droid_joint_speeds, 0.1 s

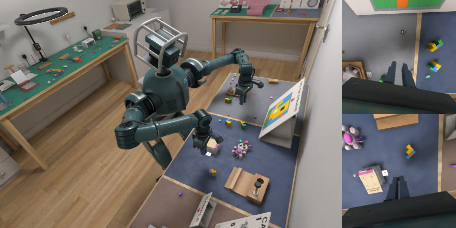R joints 119 39 -111 114 -70 80 -126, 400 -142 87, 1 0 -100, 26 -96 0, 6. L joints 92 72 -76 126 99 -102 55, 350 288 88, 1 0 -100, -1 -100 0, 17. Torso joints 247. Base. Camera 799 -621 859, -60 48 -64, 70 70 -13

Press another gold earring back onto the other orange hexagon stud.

[0.01, -0.03, 0.01, 0.00, 0.01, 0.01, 0.03, 1.00, -0.01, 0.04, 0.00, 0.01, 0.00, 0.02, -0.04, 0.85, 0.000, -0.009, 0.038, 0.00]
